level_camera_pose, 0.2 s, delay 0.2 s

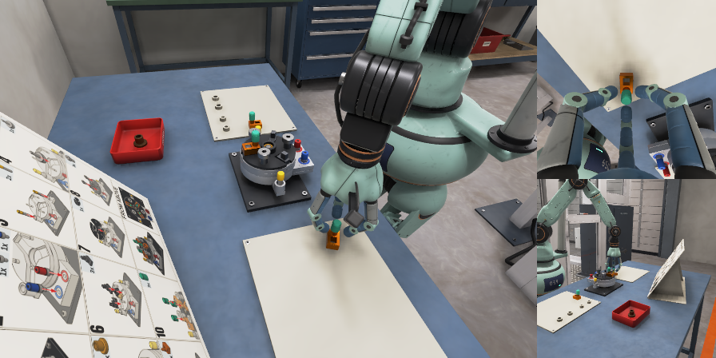R 139 402 328, 0 100 0, -76 0 65, 30, tips 0 -23 147, 20 11 147, -20 11 147. Base. Camera 453, 3 68 73, 100 -4 0
R535601332500600500424500565030t500500500i500500500m500500500 B500500500

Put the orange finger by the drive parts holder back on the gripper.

R535601332500600500424500565016t500509500i493496500m507496500
